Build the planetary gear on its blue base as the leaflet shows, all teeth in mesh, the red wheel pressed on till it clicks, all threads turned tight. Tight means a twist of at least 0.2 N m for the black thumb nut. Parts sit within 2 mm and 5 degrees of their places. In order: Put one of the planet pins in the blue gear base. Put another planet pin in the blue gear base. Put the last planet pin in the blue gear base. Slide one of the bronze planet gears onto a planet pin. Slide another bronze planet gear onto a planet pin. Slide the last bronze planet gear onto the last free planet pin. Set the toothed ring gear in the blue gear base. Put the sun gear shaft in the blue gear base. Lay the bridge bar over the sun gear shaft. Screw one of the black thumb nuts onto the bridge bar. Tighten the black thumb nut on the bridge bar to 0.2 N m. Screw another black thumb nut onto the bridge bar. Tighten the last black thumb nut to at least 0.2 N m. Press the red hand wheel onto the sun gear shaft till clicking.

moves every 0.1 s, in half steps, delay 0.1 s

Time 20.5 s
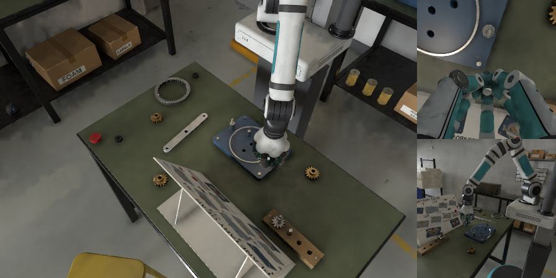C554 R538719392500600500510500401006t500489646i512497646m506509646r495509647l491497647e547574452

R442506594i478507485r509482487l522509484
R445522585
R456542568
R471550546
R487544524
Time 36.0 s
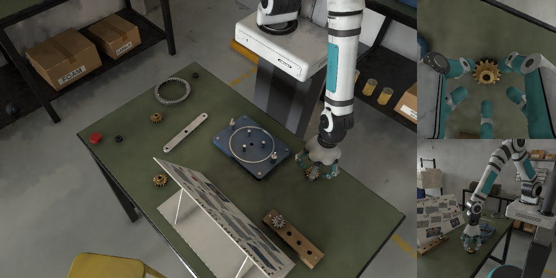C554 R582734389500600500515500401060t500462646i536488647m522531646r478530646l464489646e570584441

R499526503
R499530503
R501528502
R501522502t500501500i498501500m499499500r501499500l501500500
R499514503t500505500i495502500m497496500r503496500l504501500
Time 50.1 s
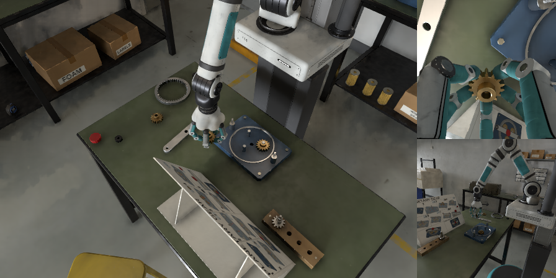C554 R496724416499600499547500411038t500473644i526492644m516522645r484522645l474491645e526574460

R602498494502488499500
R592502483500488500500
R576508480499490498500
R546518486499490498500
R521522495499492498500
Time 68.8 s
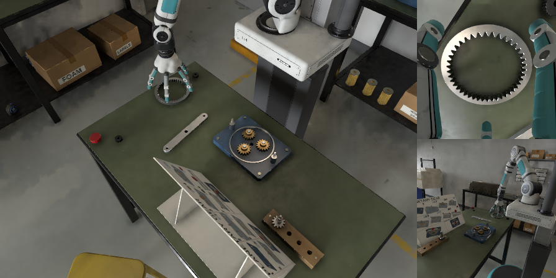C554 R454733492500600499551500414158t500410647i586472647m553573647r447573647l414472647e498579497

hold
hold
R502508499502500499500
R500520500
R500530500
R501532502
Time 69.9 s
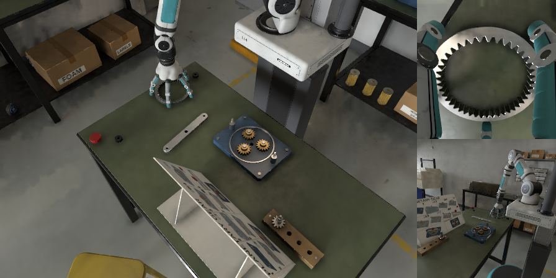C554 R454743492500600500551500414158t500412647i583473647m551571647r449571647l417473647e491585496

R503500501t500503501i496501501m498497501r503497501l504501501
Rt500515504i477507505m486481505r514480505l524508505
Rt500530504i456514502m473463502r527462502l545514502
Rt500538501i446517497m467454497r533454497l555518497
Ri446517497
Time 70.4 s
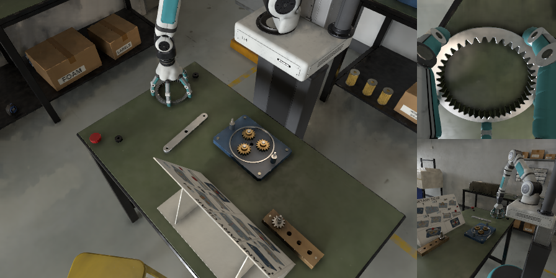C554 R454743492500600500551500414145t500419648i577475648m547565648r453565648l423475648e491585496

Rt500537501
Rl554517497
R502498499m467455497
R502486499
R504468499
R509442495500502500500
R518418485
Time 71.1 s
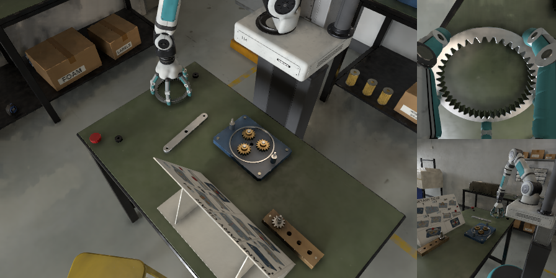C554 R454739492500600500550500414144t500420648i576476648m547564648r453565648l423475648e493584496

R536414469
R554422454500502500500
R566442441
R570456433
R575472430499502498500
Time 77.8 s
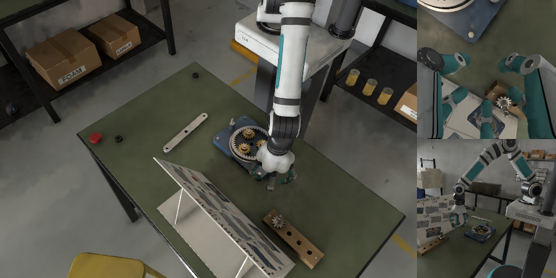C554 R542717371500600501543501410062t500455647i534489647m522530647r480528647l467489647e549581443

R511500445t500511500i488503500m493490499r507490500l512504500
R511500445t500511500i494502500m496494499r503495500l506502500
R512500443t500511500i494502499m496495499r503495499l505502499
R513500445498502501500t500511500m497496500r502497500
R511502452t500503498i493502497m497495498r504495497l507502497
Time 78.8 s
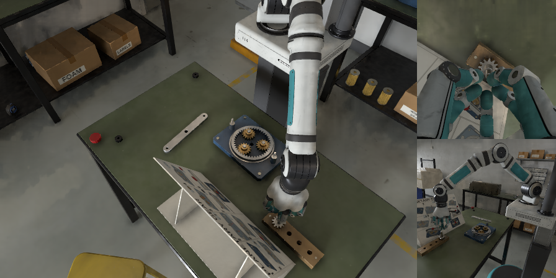C554 R547720345499600501542501409015t500481644i513496643m508511643r492511643l487496643e551597429

R501502497t500500501i500501500m499499499r500499500l500501500
Rt500494504i512498506m506508505r494509505l488498506
Rr496506503
hold
Ri503499501l497499501
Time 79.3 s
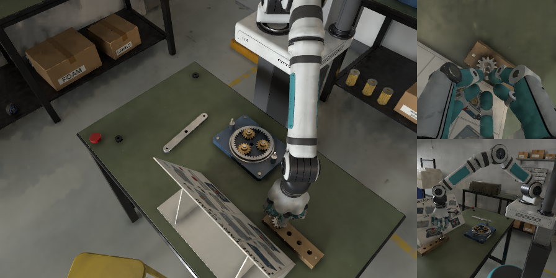C554 R547721344499600500542500409023t500480646i518494646m511515646r489515646l482494646e551599428

hold
R499496504
hold
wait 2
R499508503499500498500
R499520503
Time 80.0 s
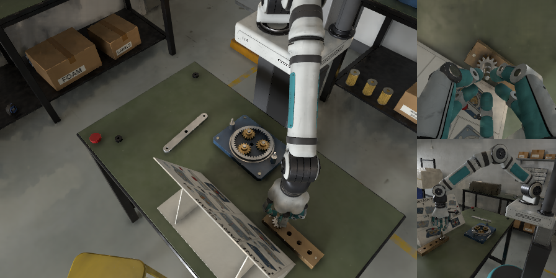C554 R547720344499600500542500409025t500479647i520494647m512516647r488517646l480494647e551599428

R501528502
R500530500
R501528502
R501522502t500502500i498500500m499499500r500499500l502500500
R501512502t500505500i495501500m497496500r502496500l505501500
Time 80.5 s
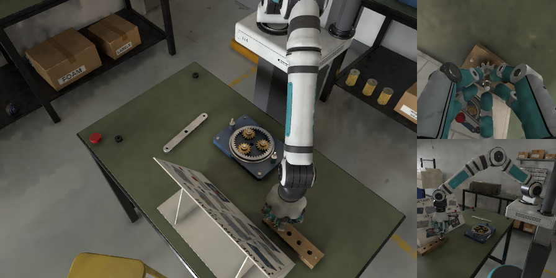C554 R547728344500600500542500409025t500479647i520494647m512516647r488517646l480494647e551603425

Rt500505500
R499500504t500505500i495502500m497496500r503496500l505502500
Rt500505500i495502500m497496500r503496500l505502500
Rt500505500i495502500m497496500r503496500l505502500
Rt500505500i495502500m497496500r503496500l506502500
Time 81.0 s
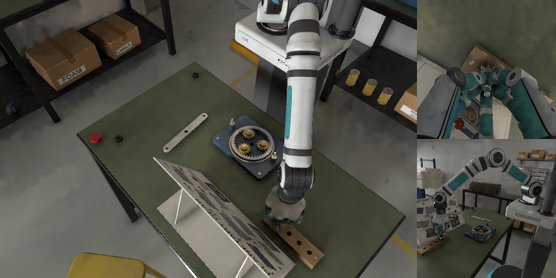C554 R547730344500600500542500409014t500486647i514495647m509512647r491512647l486495647e551604425

Rt500505500i494502500m499500500r503496500l506502500
Rt500504498i494502497m496494497r504496497l506502497
Rt500512492i483505488m489485488r510486489l517505488
Rt500518487i474508479m483477480r516478480l526508479
R501494502t500515490i479506484m486481484r513482485l522506484
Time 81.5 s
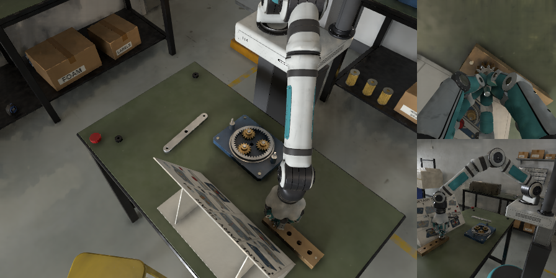C554 R547730344500600500542500409008t500489647i511497647m508510647r493510647l489497648e551604425

R501482502t500514491i479506485m487482485r513484486l520507485
R499468504i480506486
R497458516500498500500
R494454532500496500500t500515490i479507484m486481484r514483485l522507484
R489460561500494500500t500517489i476508482m484479482r516481483l524508482
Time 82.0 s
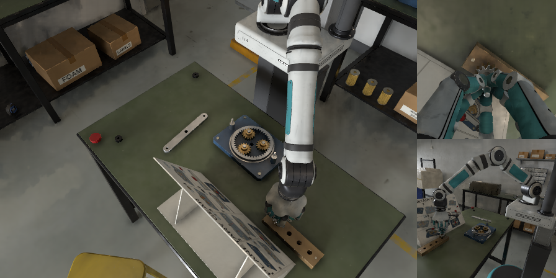C554 R546725345500600500542500409006t500490646i510497646m507509647r493509646l490497647e551601427

R485470586500492500500t500519487i474508479m483477479r517479480l526509479
R482482600500490500500i473509479m482476478r518478479l528509478
R479488605500490500500
R480492606502492499500
R480494606502492499500
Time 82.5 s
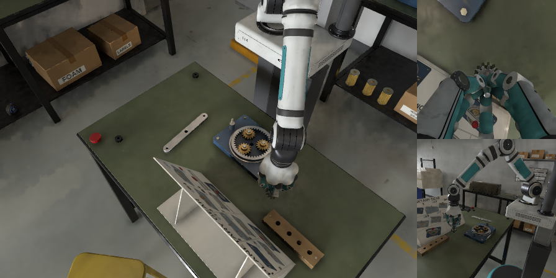C554 R542719367500600499549499413006t500490646i510497646m507509646r493509646l490497646e549584440

R480496606500490500500
R480498606501490502500
R480498606503490501500
R481500604502490499500
R481502604500490500500
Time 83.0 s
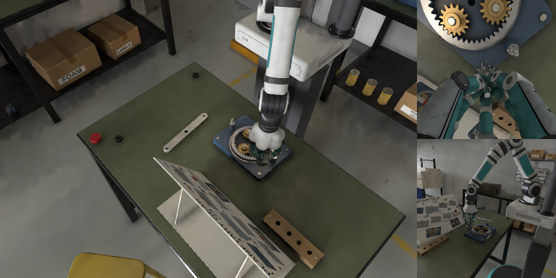C554 R537718395500600500557500418006t500490646i510497646m507509646r493509646l490497646e547573454

R482504600500492500500
R484508582502492499500
R489514561503492501500
R495522534501494502500t500519487i473508479r519478479l527510478
R498526511
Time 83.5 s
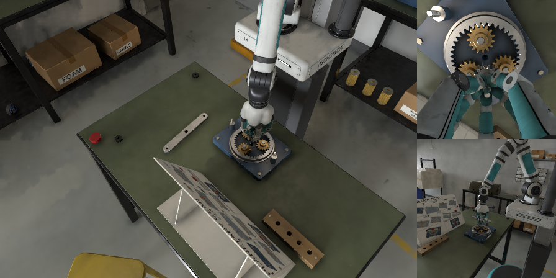C554 R533721418500600500563500423006t500490646i510497646m507509646r493509646l490497646e544568463

R499516503
hold
hold
hold
R501498502500498500500
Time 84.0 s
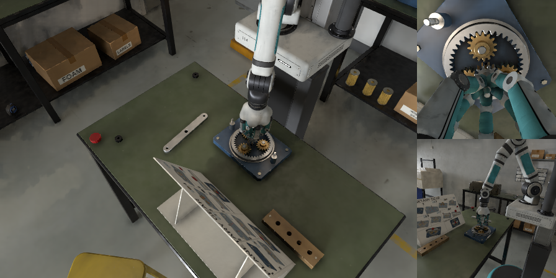C554 R532725419500600500564500423006t500490646i510497646m507509646r493509646l490497646e543569460

R499502503500496500500
R499506503500492500500
R499508503
R499508503
R499508504
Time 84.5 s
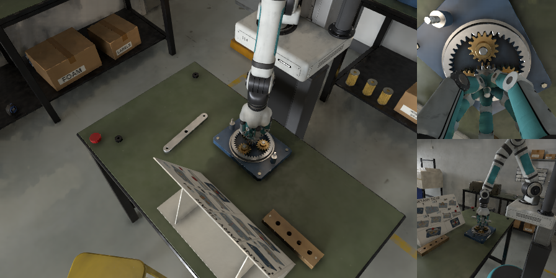C554 R532726419500600500567500426006t500490646i510497646m507509646r493509646l490497646e543570459

R499506504
R501506502
R501508502
R501508502
R499508504
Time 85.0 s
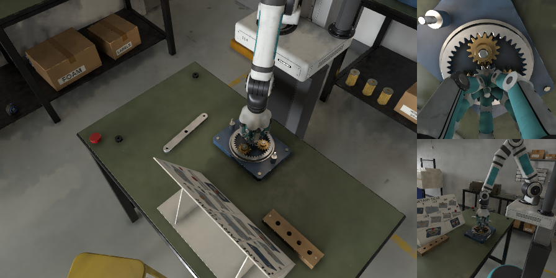C554 R532729419500600500567500426006t500490646i510497646m507509646r493509646l490497646e542572456

R499506504
R501504502
R501500502r520479478
hold
hold
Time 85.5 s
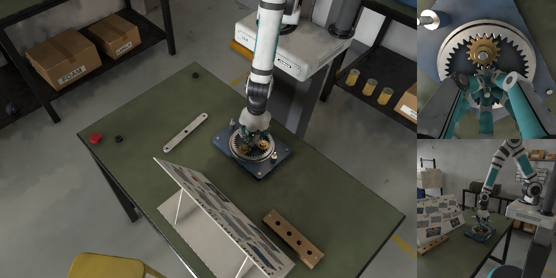C554 R532731419500600500567500426006t500490646i510497646m507509646r493509646l490497646e542573455

hold
Rt500515491i479507485m486481485r515483485l521508485
Rt500505498i492502496m495493496r506494496l508503496
Rt500499500i501500500m500501500r500501500l499500500
hold
Rt500500499i500500499m500500499r500501499l500500499
Rt500500499i500500499m500500499l500500499
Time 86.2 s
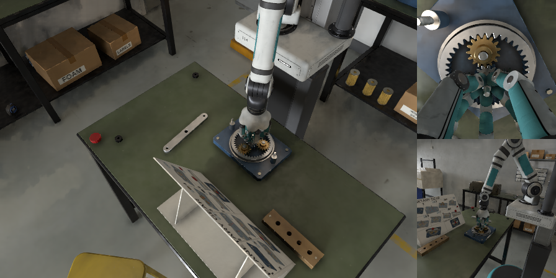C554 R532731419500600500567500426010t500488647i512496647m508511647r492511647l488496647e542573455

Rt500498499i502499499m502502499r499502499l498500499
Rt500493499i507498499m504505499r496506499l493498499
Rt500490500i509497500m505507500r495507500l491497499
Rt500493501i506498501m503505501r497505501l494498501
Rt500497501r499502501l497499501
hold
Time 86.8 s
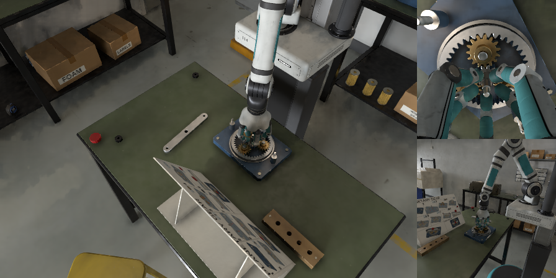C554 R532731419500600500567500426026t500479646i520494646m512517646r488517646l480494646e542573455

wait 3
R499496503
R499494503
R501486504
R501474504
R501460502
R499452503
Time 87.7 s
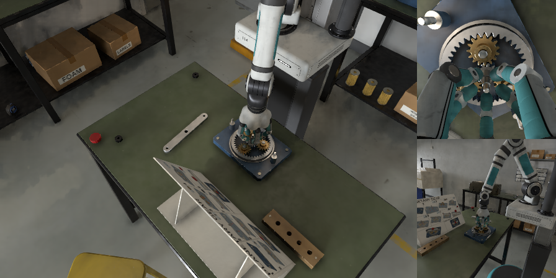C554 R532728419500600500567500426027t500478647i520493647m513517647r488517646l480494647e542571457

R499456503
R499468503
R501484502
R501494502
hold
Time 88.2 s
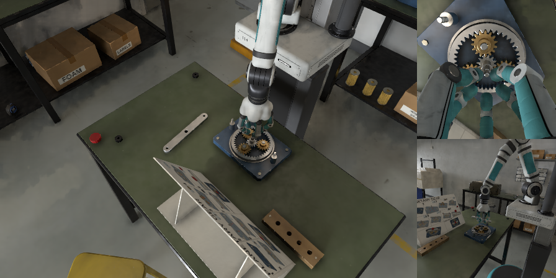C554 R532719419500600500567500426027t500478647i520493647m513517647r488517646l480494647e545566466

hold
Rt500497501i505498502m502502501r498503501l495498502
Rt500481506i526492507m511516505r488516506l474491507
Rt500457506i560480502m526536506r474536506l440480502
Rt500444500i575476488m533545500r469542501l425476488
Rt500453494i566479476m529540494r471540494l434479476
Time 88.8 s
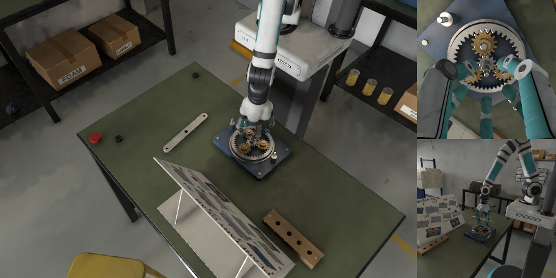C554 R532719419500600500567500426066t500458653i546485654m523533652r476533652l454485654e545566466

Rt500472493
Ri517494487
Ri506498494l494498494
Rt500499500
Rm501501500
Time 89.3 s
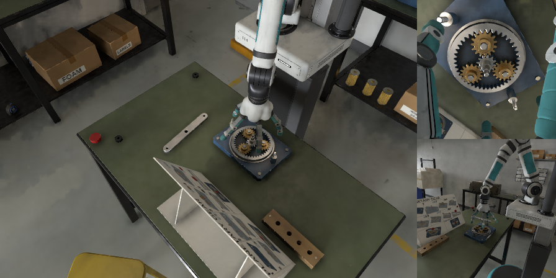C554 R532719419500600500567500426158t500410646i611464631m552572647r448572647l389464631e545566466

hold
R495496504t500505500m497496500r503497500
R486490507500498500500t500509500m495493500r505494500
R470486510t500511500m494491500r506492500
R450488515500496500500t500510500m494492500r506491500
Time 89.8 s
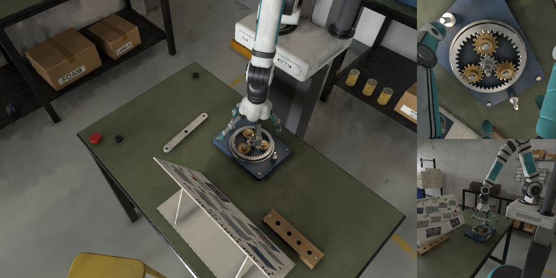C554 R531718419500600500568500426154t500415647i612464629m550569647r450569647l387464629e544566467

R431490520t500508500m494492500r506491500
R417492524500496500500t500506500m494491500r506491500
R411494529t500505500m493491500r506491500
R409498530500496500500t500506500m493491500r506491500
R408500528t500507500m493491500r507491500
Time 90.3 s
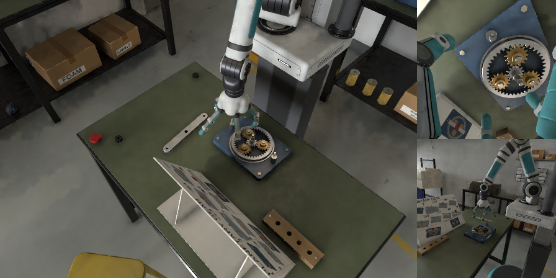C554 R512716425501600500570499428123t500428647i612464629m540555647r460555647l387464629e537566471

R408502528501496502500t500508500m493491500r507491500
R409506530501496502500t500508500m493491500r507491500
R411512529501496502500t500508500m493491500r507491500
R414524528t500508500m493490500r507490500
R419538524501496502500t500508500m493490500r507490500
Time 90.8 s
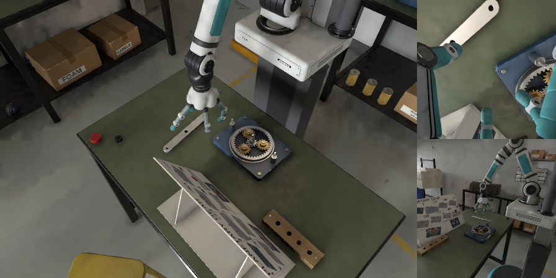C554 R487717432501600500573499431093t500440647i612464629m530542647r470542647l387464629e525569472

R433550521t500509500m493490500r507490500
R455558516499496503500t500510500m497495500r504495500
R476552510t500511500m497496500r503496500
R491538505501498502500t500511500m498497500r502497500
R499522503
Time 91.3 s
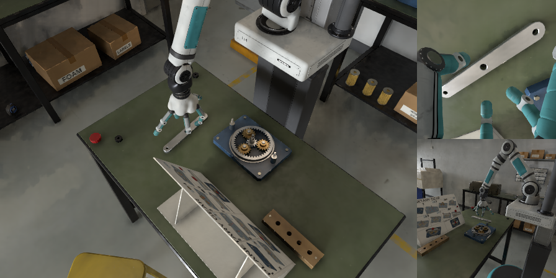C554 R472731436501600500575499433065t500454647i612464629m522531647r478530647l387464629e510579467

Rt500506500
Rt500503499m498498499r501498499
Rt500509496i498500502m495493497r505493497l502500502
Rt500503499i500499500m499498499r501499499l500500501
R501504502t500500501i501500500m502502501r499502501
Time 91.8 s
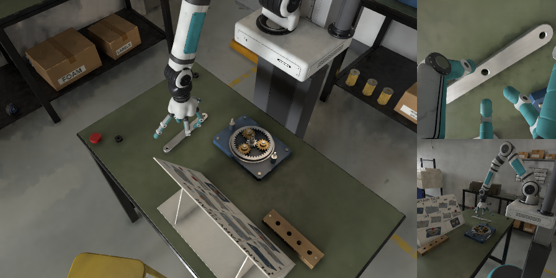C554 R472734436500600500575500434050t500465646i612464629m519526646r481526646l388464629e508581466

R500514500498498501500
R500524500
R499532503
R499532503
R501526502
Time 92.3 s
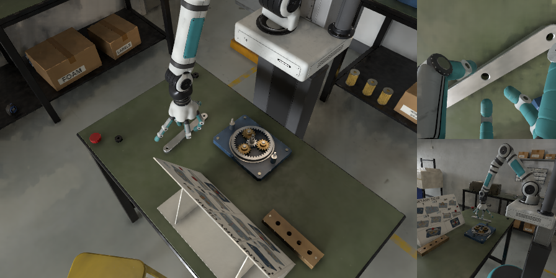C554 R471739436500600500576500435053t500465647i613464629m520528647r480528646l387464629e506584464

R501518502t500504500m498497500r502497500
R501510502t500507500m496494500r504494500
Rt500510500m494492500r506492500
R501500502t500510500m493491500r506491500
Rt500511500m493491500r507491500
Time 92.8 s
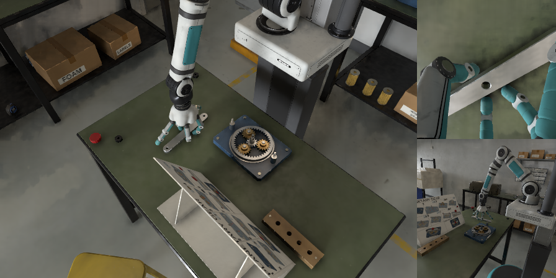C554 R471743436500600500576500434041t500472647i613464629m517523647r483523647l388464630e503587462

Rt500511494i498500501m494492495r506492495l502500502
Rt500521486i496501504m489484488r511484488l504501504
Rt500530477i494502505m485478481r514478481l506502505
Rt500529480i494502505m488479485r512479485l507502506
Rt500530480i494502505m491478487r509478487l506502505
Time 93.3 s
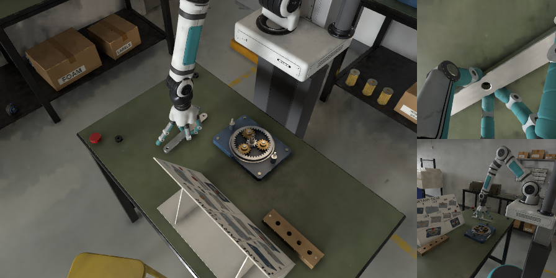C554 R471744436500600500576500434025t500478645i610464632m509518644r491518644l391464633e503587461

Rt500529480i494502505m493478487r507478487l506502505
R501490502500506500500i494502504
R501476502500514500500i494502504m493477487r507477487l504501503
R504456501500526500500i494502504m494477487r506477487
R511434501500538500500i493502504
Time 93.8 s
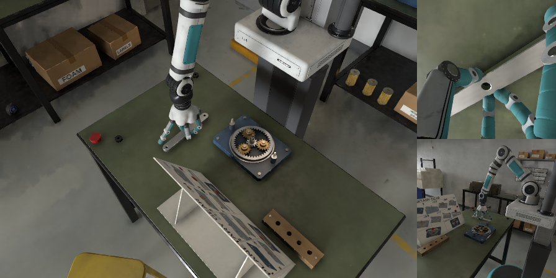C554 R471741436500600500571500429025t500478645i599468640m509518644r492518644l399467640e506584463

R528422495500546500500m495476487r505476487
R547418488500550500500
R566428483500554500500i496501502r504476487
R581446478499556498500
R593466476499558498500i496501502m496476487r503476487
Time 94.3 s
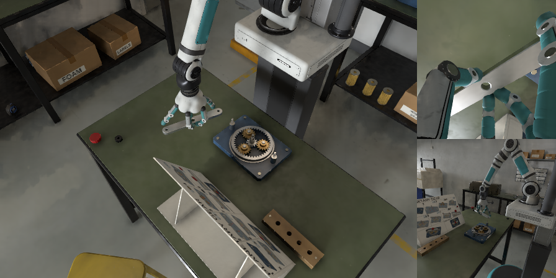C554 R481723433499600500537500407025t500478645i593470643m509517644r491517644l400467640e519572469

R597478475501560497500
R599488474499560498500
R599496474499558498500m498476487r502476487
R602500475499558498500
R601502474499556498500
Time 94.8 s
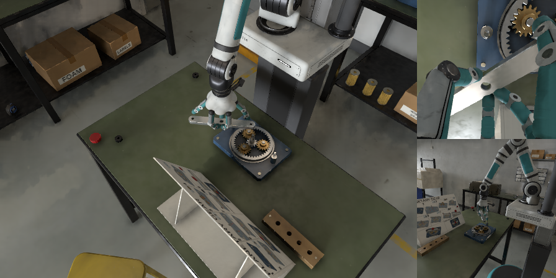C554 R507718426500600500483500402025t500478646i589471645m509517644r491517644l400467640e534567469

R593504476499554498500t500530479m499476488r501476488
R582508480499552498500
R561512485499548498500
R535518492499544498500m500476488r500476488
R514516497497534499500
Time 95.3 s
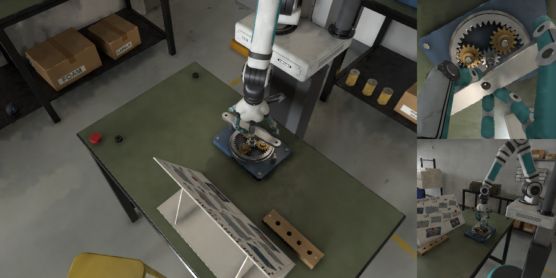C554 R530720419500600501438500422025t500478646i589471645m509517644r491517644l400467640e544567465

Rm501476488r499476488
hold
R501498502m502476489r498476489
hold
R500500500500500500500
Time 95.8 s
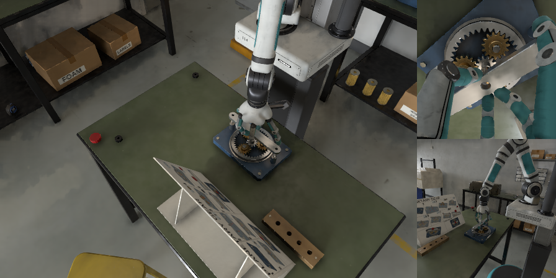C554 R532722419500600500427500432025t500478646i589471645m510517644r491517644l400467640e544568462

R499502503503502501500m503476489r497476489
R497504503503504503500
R499504503503504503500
R499504503t500531478m504476489r496475489
R499506503
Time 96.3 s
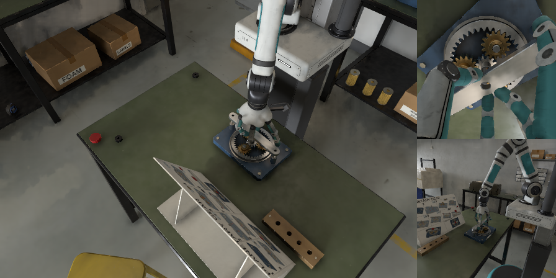C554 R531724418498600502425500434025t500478646i589471645m510517645r490517644l400467640e544569461

R499506503
R501508502m505476489r495475489
R501508502
R501508502
R499506503m505476490r494475489
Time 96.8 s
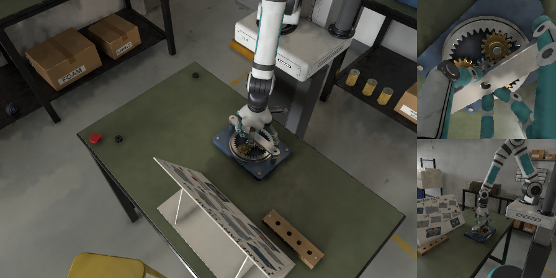C554 R531726418498600502425500434025t500477646i589471645m511516644r490517645l400467640e543571458

R499506503
R501508504
R501508504m506476489r493475489
R501506502
R499506503
